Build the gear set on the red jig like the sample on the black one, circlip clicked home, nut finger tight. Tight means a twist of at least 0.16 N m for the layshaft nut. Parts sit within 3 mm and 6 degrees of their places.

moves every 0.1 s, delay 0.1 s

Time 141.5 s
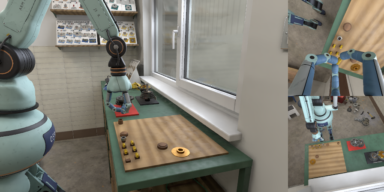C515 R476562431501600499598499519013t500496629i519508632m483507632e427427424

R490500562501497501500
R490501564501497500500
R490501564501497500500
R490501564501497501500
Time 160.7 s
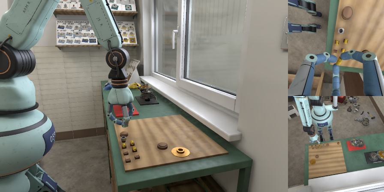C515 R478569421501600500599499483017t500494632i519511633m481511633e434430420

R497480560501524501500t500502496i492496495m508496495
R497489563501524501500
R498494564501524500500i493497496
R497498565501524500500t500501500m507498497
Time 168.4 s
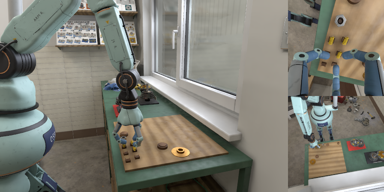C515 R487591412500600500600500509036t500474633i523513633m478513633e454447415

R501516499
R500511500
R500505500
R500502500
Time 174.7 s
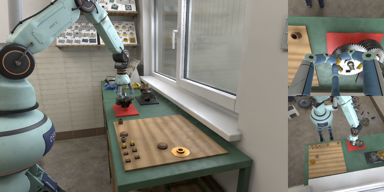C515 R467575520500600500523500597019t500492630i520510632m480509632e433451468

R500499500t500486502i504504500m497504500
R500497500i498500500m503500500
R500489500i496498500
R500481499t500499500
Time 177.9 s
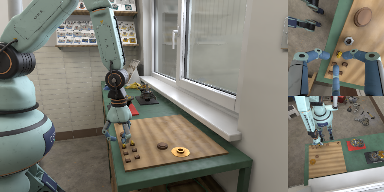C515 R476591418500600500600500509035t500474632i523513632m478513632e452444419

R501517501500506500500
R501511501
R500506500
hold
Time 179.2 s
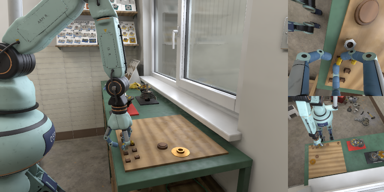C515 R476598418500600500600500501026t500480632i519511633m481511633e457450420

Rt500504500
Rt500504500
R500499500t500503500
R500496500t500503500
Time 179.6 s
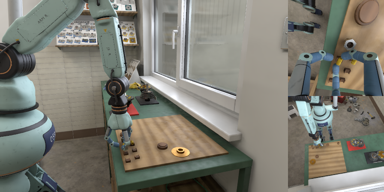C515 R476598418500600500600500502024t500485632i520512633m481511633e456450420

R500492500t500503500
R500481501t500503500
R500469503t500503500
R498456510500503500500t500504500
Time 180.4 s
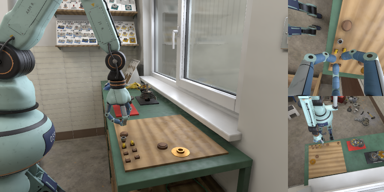C515 R475571429501600500600499493019t500493632i520512633m481511633e432430424

R493480559501510501500t500501499i495497498m505497498
R493488563501510501500t500502500i496497500m505498500
R493493564501509501500i496498500m504498500
R493498563501509500500i497498501m504498501
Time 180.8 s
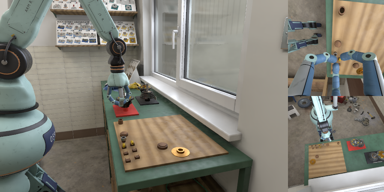C515 R471562455500600499598500479011t500495632i516509632m485509632e427428433

R493500563501509500500i496498500m504498500
R492501565501509501500i496498500m504498500
R492501564501509501500i496498500m504497500
R493501564501510500500i496498500m504497500
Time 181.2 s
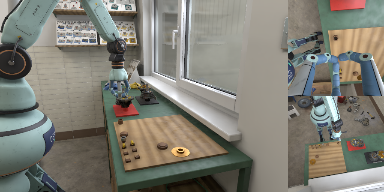C515 R467562482500600499594500466005t500496632i512507632m489507633e427433446

R493500564501510500500i496498500m505497500
R492500563501509500500i496497500m505497499
R492501564501509500500i495497500m506497499
R492501563502509500500t500501500
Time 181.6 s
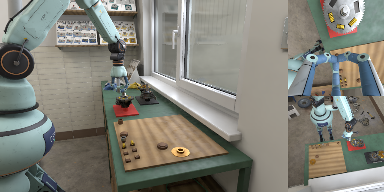C515 R463562510500600499588499452001t500495633i509505633m492505634e427440460

R493502560502508500500t500501499i498499498m503499498
R494507550501505500500t500504497i495497496m506497495
R496513537t500506496i492496494m509495493
R498519521501501500500t500507495i491495493m510495492
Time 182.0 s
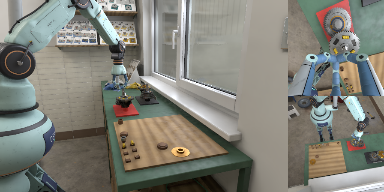C515 R460564534500600499583499444000t500495633i508504633m493504634e427451473

R499522508
R500515501501503500500i492495494
R500505500501505500500
Rt500506496
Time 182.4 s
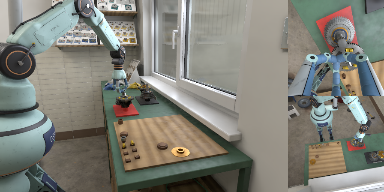C515 R460571537500600500581500442000t500495633i507505633m494504633e428455476

R500500500500501500500
hold
hold
R500488498m508494493
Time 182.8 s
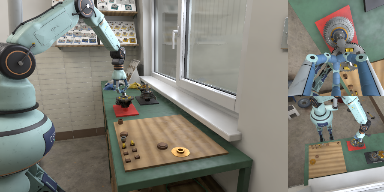C515 R460571537500600500580500439000t500495633i507505633m494504633e428455476

R500477495t500500498i498498496m503498496
R502480482500499500500t500488500i508504499m492504499
R504488467500498500500t500481501i515508500m485508500
R506494453500495500500t500481501i514508501m485508500
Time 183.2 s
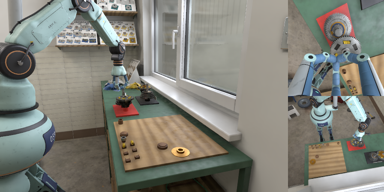C515 R460564532500600500580500440007t500489632i510506631m490506632e427449472

R507498444500493500500t500489500
R507500439499492500500
R507500438499491500500
R507500438499490500500
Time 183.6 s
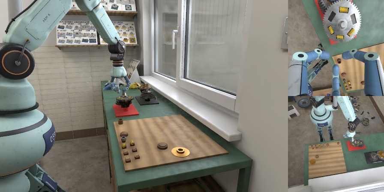C515 R464563507500600500586500449035t500474633i522513633m478513632e428439459

R507501439499490500500
R507501439499491500500
R507500439499491500500
R507500439499491500500
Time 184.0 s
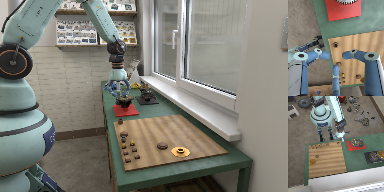C515 R468563477500600501593500464036t500474633i522513633m477513632e428431442

R508500439499491500500
R508501439499490500500
R507503439499490500500
R507508439499491500500
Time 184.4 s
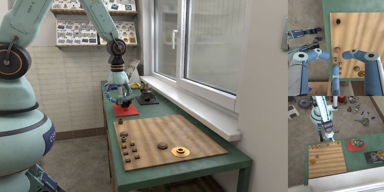C515 R471563454500600501597500476036t500474633i522513633m477513632e427428433

R508513442499491500500
R508522445498491500500
R507531450498491500500
R505540460499492499500
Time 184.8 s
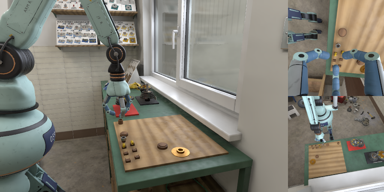C515 R475573426499600501600501492036t500474633i522513633m477513632e436432422

R504545472499494499500
R502540485499496500500
R501528495
R501515499499498499500
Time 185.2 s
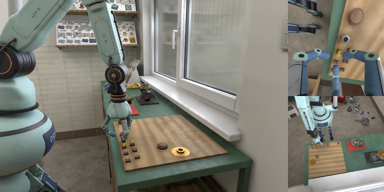C515 R476589418499600500600501498036t500474633i522513633m477513632e450443419

R500506500500496499500
R500501500500496500500
hold
R500500501500499500500
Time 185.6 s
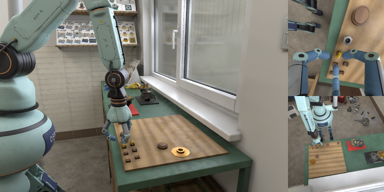C515 R476590418500600500600500503036t500474633i522513633m477513632e451444419

hold
hold
hold
R500508500
R500516501
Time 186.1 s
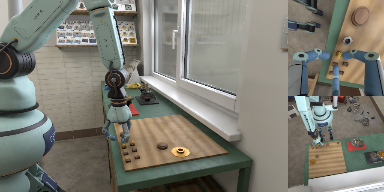C515 R476591418500600500600500503036t500474633i522513633m477513632e452445419

R501516501
R501511500
R500506500
hold
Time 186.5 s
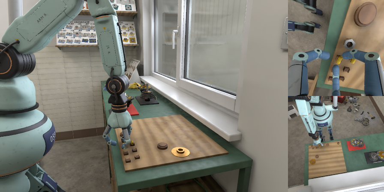C515 R476597419500600500600500503036t500474633i522513633m477513632e456449420

hold
R500501500t500506500i495498500m504498500
hold
Ri495497500m504498500
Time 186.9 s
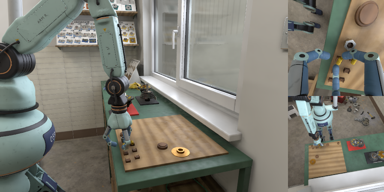C515 R476597419500600500600500503029t500478633i519511633m480511632e456449420

Rt500503500i496497500m504498500
Rt500503500i500499500m500501500
Rm500501500
Rt500503500i500501499
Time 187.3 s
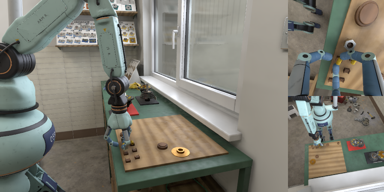C515 R476597419500600500600500503025t500482633i518510633m481511633e456449420

Rt500504500
Rt500504500
Rt500504500
R500498500t500504500
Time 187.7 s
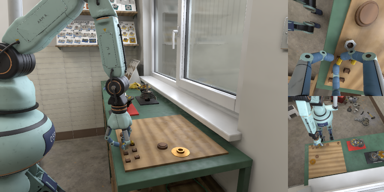C515 R476597419500600500600500503022t500486633i518510633m480512633e456449420

R500495500t500504500
R500490500t500504500
R500488500t500504500
R500492500t500504500
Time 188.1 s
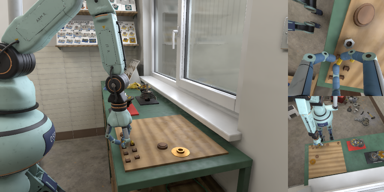C515 R476594419500600500600500503019t500491633i518510633m480512633e455447420

Rt500504500
Rt500500499i497498499m503498499
Rt500501498i494497497m506496497
Rt500502496i492496495m508495495
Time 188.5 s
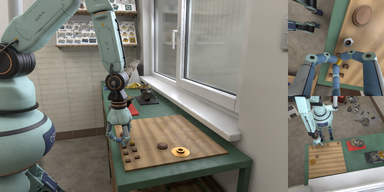C515 R476593419500600500600500503015t500494632i518509632m481510632e453446420

R500499500i493497496
Rt500502499m507498496
R500500500
R500495500
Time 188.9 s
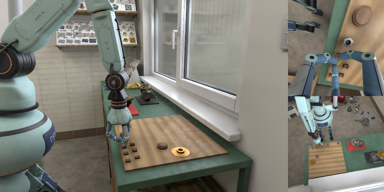C515 R476593419500600500600500503013t500496630i518508632m481508632e453446419

R500482502
R499468507500501500500
R497457515500504500500
R496452526500506500500
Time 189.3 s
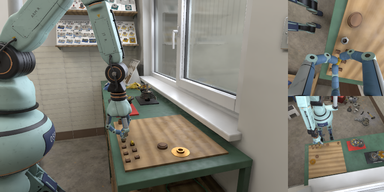C515 R476580422500600500600500501013t500496630i518508632m481508632e443436421

R495457539500508500500
R494466550500509501500m507499497
R494477556500510501500
R494485560501510501500
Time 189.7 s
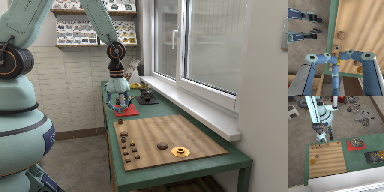C515 R473565439501600499599499490013t500496630i518508632m481508632e430429425

R493491563501510501500
R493496563501509501500t500501499
R493500562501509500500
R493501564501510500500
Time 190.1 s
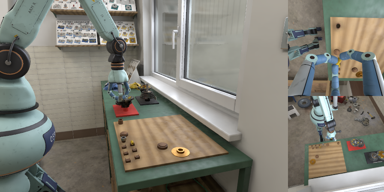C515 R469562469500600499596499474013t500496630i518508632m481508632e427429438

R492501564501510501500
R492501564501510501500
R493501563502510500500
R493501563502509500500
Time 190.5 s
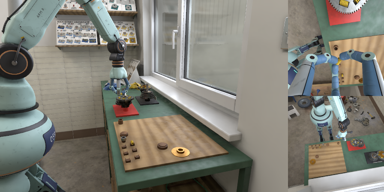C515 R466562493500600499592499461013t500496630i518508632m481508632e427433448

R493501563501509500500
R493501564501509500500
R493501562501509500500
R493504557501507500500
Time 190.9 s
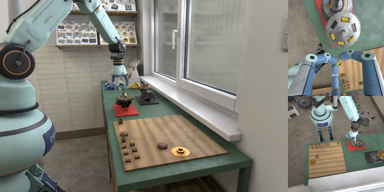C515 R462562523500600499585499447013t500496630i518508632m481508632e427444465

R494510546501504500500
R496516530
R499521514
R500520503501502500500
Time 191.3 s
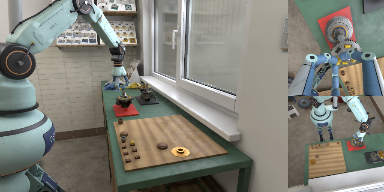C515 R459568537500600499583499444013t500496630i518508632m481508632e427453475

R500511500501505500500
R500503500501505500500
hold
hold
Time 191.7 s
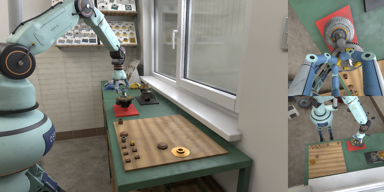C515 R460571537500600500579500439013t500496630i518508632m481508632e428455476

hold
R500503500500505500500
R501507501500510500500
R501509501500508500500
R500509500m507500497
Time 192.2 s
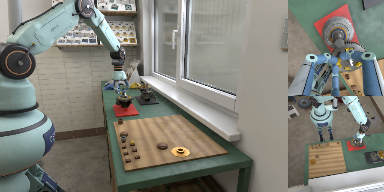C515 R460573537500600500575500433013t500496630i518508632m481508632e428456476

R500507500
R500504500
hold
Rm507499497
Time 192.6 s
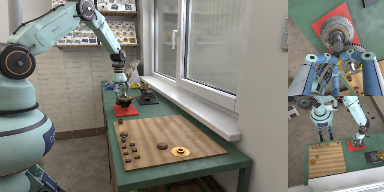C515 R460576538500600500573500432013t500496629i518508632m482508632e429457477

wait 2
Ri496499498m504500498
R500499500t500500499i499500500m501500500
Rt500498500i502501500m498501500
Rt500495500i504502500m496502500
Rt500483502i509506500m490506500
